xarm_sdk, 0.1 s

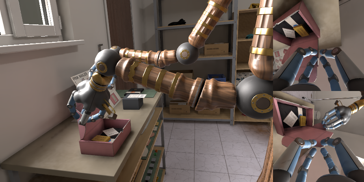R 737 -104 239, 4 88 -46, 64 34 69, 27, tips 0 -23 179, 24 0 179, 0 24 179, -24 0 179. L 696 125 170, 59 -27 -76, -19 87 -46, 19, tips 0 19 179, 20 0 179, 0 -19 179, -20 0 179. Base. Camera 266 786 454, 29 -92 -25, -96 -28 -8
right.set_servo_cartesian([736.5, -104.2, 239.0, 123.9, -33.6, 157.1])
right.set_gripper_position(117)
right.move_thumb(0.0, -22.6, 179.1)
right.move_index(23.7, 0.0, 178.7)
right.move_middle(0.0, 24.0, 178.6)
right.move_ring(-23.6, 0.0, 178.7)
left.set_servo_cartesian([696.0, 125.1, 170.2, -148.8, 27.8, -152.2])
left.set_gripper_position(83)
left.move_thumb(0.0, 19.1, 178.7)
left.move_index(19.8, 0.2, 178.8)
left.move_middle(-0.2, -19.5, 179.0)
left.move_ring(-20.0, 0.1, 178.6)
base.move(0.0, 0.0, 0.0)

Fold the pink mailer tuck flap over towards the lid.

right.set_servo_cartesian([735.8, -93.8, 233.9, 124.0, -33.5, 157.0])
right.set_gripper_position(85)
right.move_thumb(0.0, -18.8, 179.0)
right.move_index(18.7, 0.0, 178.7)
right.move_middle(0.0, 20.8, 178.6)
right.move_ring(-18.6, 0.0, 178.7)
left.set_servo_cartesian([700.6, 122.5, 163.5, -148.9, 27.9, -152.1])
left.set_gripper_position(75)
left.move_thumb(0.0, 18.5, 179.0)
left.move_index(18.8, 0.2, 178.7)
left.move_middle(-0.2, -18.4, 179.5)
left.move_ring(-19.6, 0.1, 179.1)
base.move(0.0, -0.2, 0.0)
